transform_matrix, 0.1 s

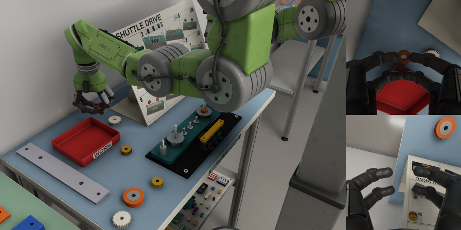R 409 -380 1011, 0 0 -100, -26 96 0, 32, tips 18 -24 131, 18 24 131, -18 24 131, -18 -24 131. L 547 122 920, 3 -5 -100, -86 -50 0, 15, tips 18 16 130, 18 -15 130, -18 -6 130, -18 6 130. Base. Camera -126 681 1530, 45 -67 -59, -82 -57 2
right matrix: -0.965 -0.263 0.004 0.409 -0.263 0.965 -0.003 -0.380 -0.003 -0.003 -1.000 1.011; gripper: 0.032; thumb: 0.018 -0.024 0.131; index: 0.018 0.024 0.131; middle: -0.018 0.024 0.131; ring: -0.018 -0.024 0.131
left matrix: 0.502 -0.864 0.030 0.547 -0.863 -0.503 -0.047 0.122 0.056 -0.002 -0.998 0.920; gripper: 0.015; thumb: 0.018 0.016 0.130; index: 0.018 -0.015 0.130; middle: -0.018 -0.006 0.130; ring: -0.018 0.006 0.130
base: 0.000 0.000 0.000

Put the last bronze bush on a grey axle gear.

right matrix: -0.965 -0.263 0.005 0.408 -0.263 0.965 -0.003 -0.380 -0.004 -0.005 -1.000 1.012; gripper: 0.031; thumb: 0.018 -0.023 0.132; index: 0.018 0.023 0.131
left matrix: 0.480 -0.875 0.063 0.495 -0.867 -0.484 -0.120 0.138 0.135 0.003 -0.991 0.943; gripper: 0.001; thumb: 0.018 0.009 0.127; index: 0.018 -0.004 0.125; middle: -0.018 0.003 0.125; ring: -0.018 -0.003 0.125
